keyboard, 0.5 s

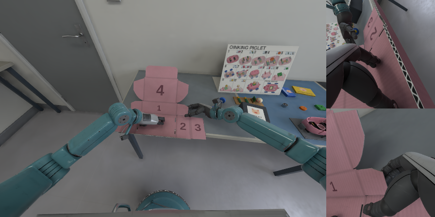R 135 486 385, -91 40 -2, 16 40 90, 60, tips 15 10 125, 21 84 125, 4 84 125. L -62 510 322, -3 92 38, -99 2 -12, 96, tips 15 12 123, 21 -106 124, 5 -106 125. Base. Camera 1284, 0 76 65, 100 0 0

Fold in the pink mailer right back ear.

R> a15 r19 s44 i4 q8 l1 x1 L> x7 index -1 -1 -1
